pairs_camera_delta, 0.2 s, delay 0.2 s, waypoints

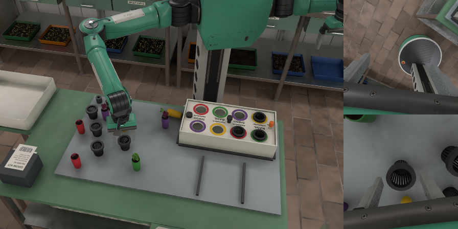R -195 97 1331, -1 68 73, -99 12 -12, 67. L 657 -288 1341, -1 69 73, -99 12 -12, 110. Base. Camera 1110, 1 -69 -73

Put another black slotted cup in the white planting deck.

R: position x=+0 y=+4 z=+5 rotation rx=-0.1 ry=-0.3 rz=+0.1 | L: position x=+1 y=+0 z=+0 rotation rx=-0.1 ry=+0.0 rz=+0.0 | base forward=+0 left=+0 turn_left=+0.0
